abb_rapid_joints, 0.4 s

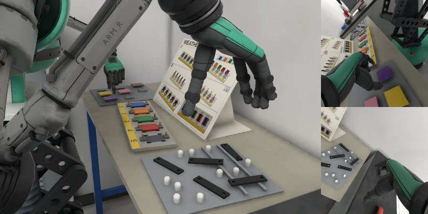R joints -14 42 58 136 67 -100 2, 320 -433 265, 0 0 -100, 100 0 0, 96, tips 15 -12 123, 21 106 124, 4 106 125, -13 107 122, -28 104 102. L joints 74 89 -94 101 127 -62 -97, 348 367 62, 0 -1 -100, 1 100 -1, 42, tips 15 -7 124, 15 -86 125, 6 -44 74, -10 -41 66, -21 -39 60. Torso joints 260. Base. Camera 65 -768 413, 39 85 -35, 91 -41 0
T_ROB_R: MoveAbsJ [-14.4,41.9,57.6,135.8,66.9,-100.5,2.3], vmax, fine, tool0;
T_ROB_R: g_MoveTo 96.0;
T_ROB_R: Set_thumb [14.9,-12.0,123.1];
T_ROB_R: Set_index [21.1,105.6,124.2];
T_ROB_R: Set_middle [3.9,106.3,125.3];
T_ROB_R: Set_ring [-12.5,106.7,121.6];
T_ROB_R: Set_little [-28.2,104.4,102.2];
T_ROB_L: MoveAbsJ [73.7,88.8,-94.4,100.7,126.7,-61.9,-97.5], vmax, fine, tool0;
T_ROB_L: g_MoveTo 42.5;
T_ROB_L: Set_thumb [15.2,-7.3,124.3];
T_ROB_L: Set_index [15.1,-86.1,125.3];
T_ROB_L: Set_middle [6.5,-43.5,74.0];
T_ROB_L: Set_ring [-9.8,-40.6,66.0];
T_ROB_L: Set_little [-21.1,-38.7,59.7];
Set_torso [260.2];
Set_base [0.0,0.0,0.0];

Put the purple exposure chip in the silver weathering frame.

T_ROB_L: MoveAbsJ [72.0,87.4,-95.3,98.5,127.2,-60.4,-99.7], vmax, fine, tool0;
T_ROB_L: g_MoveTo 43.0;
T_ROB_L: Set_thumb [15.2,-7.4,124.3];
T_ROB_L: Set_index [15.2,-86.3,125.3];
T_ROB_L: Set_middle [6.5,-43.7,73.5];
T_ROB_L: Set_ring [-9.8,-40.7,65.9];
T_ROB_L: Set_little [-20.9,-38.7,59.8];
